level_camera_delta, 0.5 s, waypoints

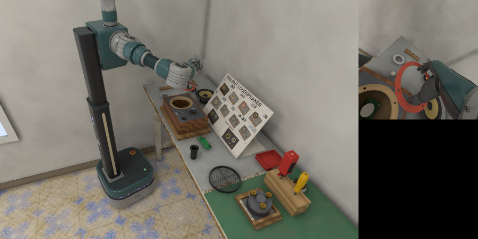R 61 743 1305, 0 100 0, -36 0 93, 83, tips 15 1 126, 24 99 126, 6 98 126, -10 41 66, -21 39 59. Base. Camera 898, 2 62 79, 100 -3 0

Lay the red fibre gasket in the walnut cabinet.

R482505391499500501513t502463486i501510496m499531491r500500500l500500500
